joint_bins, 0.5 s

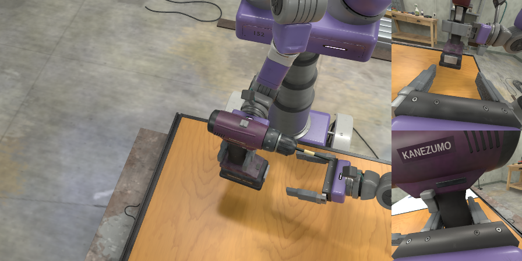R joints -36 80 -28 118 -147 91 11, 547 -87 234, 99 -11 0, -11 -99 1, 52. L joints 24 77 5 70 48 72 35, 506 65 159, -4 -97 -23, -100 4 0, 94. Torso joints 358. Camera 1008 30 1196, -46 -20 -86, -30 95 -7

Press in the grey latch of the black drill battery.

120 126 131 139 124 136 131 115 127 129 129 128 129 126 128 255 128
